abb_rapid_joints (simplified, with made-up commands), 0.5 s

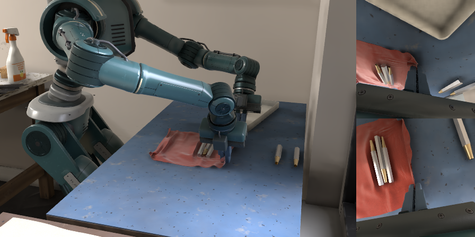R joints 78 65 -96 89 -69 59 -66, 479 -305 23, 8 45 -89, 99 -17 0, 2. L joints 63 -2 -67 57 76 -73 -48, 512 -126 24, -7 -48 -87, 99 -14 0, 2. Torso joints 318. Base. Camera 502 -1342 475, -13 94 -32, 99 15 1
T_ROB_R: MoveAbsJ [77.8,65.0,-96.3,88.8,-68.8,58.9,-66.3], v10, fine, tool0;
T_ROB_R: g_MoveTo 2.1;
T_ROB_L: MoveAbsJ [63.0,-1.8,-66.7,57.1,75.8,-73.5,-48.5], v10, fine, tool0;
T_ROB_L: g_MoveTo 1.7;
Set_torso [317.8];
Set_base [0.0,0.0,0.0];

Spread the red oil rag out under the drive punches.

T_ROB_R: g_MoveTo 0.0;
T_ROB_L: MoveAbsJ [63.0,-2.6,-66.6,55.0,75.9,-73.1,-49.9], v20, fine, tool0;
T_ROB_L: g_MoveTo 15.7;
Set_base [-0.2,0.0,0.0];
